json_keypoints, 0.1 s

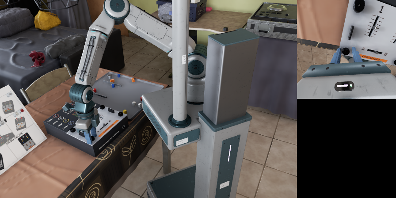R 90 479 91, 1 0 -100, 81 -59 0, 35. Base. Camera -800 528 842, 78 -28 -56, -37 -93 -6
{"arm": {"points": [89.5, 478.6, 210.6, 68.0, 494.9, 90.6, 112.4, 462.8, 90.7]}, "base": [0.0, 0.0, 0.000]}

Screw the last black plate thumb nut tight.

{"arm": {"points": [89.3, 478.1, 210.5, 62.5, 482.1, 90.4, 116.9, 475.1, 90.6]}}
